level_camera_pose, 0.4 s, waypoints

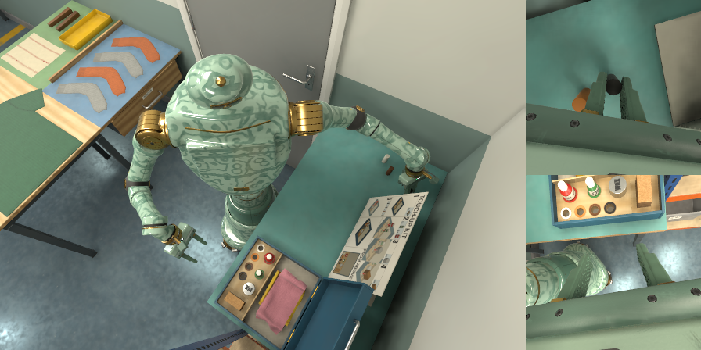R -298 1069 217, 48 85 -23, -43 0 -90, 60. L 576 1227 499, 17 94 -30, -88 1 -47, 19. Base. Camera 1288, -5 90 44, 100 6 0
R426767304548585477457500410060 L644807375517594470412501453019 B500500500

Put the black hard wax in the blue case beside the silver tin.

R425767304 L640792375517594470411501454016
